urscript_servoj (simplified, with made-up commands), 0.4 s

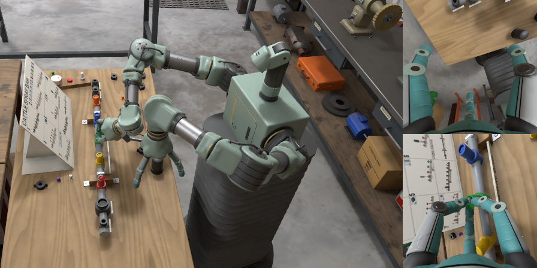R joints 105 26 -124 104 -153 116 101, 562 -278 995, 34 -62 -71, -34 62 -71, 6, tips 0 -11 146, 10 6 146, -9 5 147. L joints 127 27 -105 91 -95 114 -67, 481 128 1213, 0 0 -100, 0 -100 0, 142, tips 0 82 147, 71 -41 147, -71 -41 147. Torso joints 398. Base. Camera 768 855 2154, -36 -61 -70, -91 39 13
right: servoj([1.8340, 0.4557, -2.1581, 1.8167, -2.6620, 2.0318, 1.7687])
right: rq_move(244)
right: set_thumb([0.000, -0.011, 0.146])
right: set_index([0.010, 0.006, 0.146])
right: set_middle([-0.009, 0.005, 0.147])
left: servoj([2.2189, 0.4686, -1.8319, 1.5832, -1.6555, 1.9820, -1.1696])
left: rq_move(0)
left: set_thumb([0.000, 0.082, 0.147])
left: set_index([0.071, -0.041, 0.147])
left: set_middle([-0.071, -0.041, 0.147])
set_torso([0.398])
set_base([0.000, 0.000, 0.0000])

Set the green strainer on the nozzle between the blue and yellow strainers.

right: servoj([1.8485, 0.4751, -2.1271, 1.8190, -2.6240, 2.0239, 1.7411])
right: rq_move(255)
right: set_thumb([0.000, -0.004, 0.142])
right: set_index([-0.001, 0.000, 0.140])
right: set_middle([0.002, -0.001, 0.140])
set_base([0.000, 0.000, 0.0002])
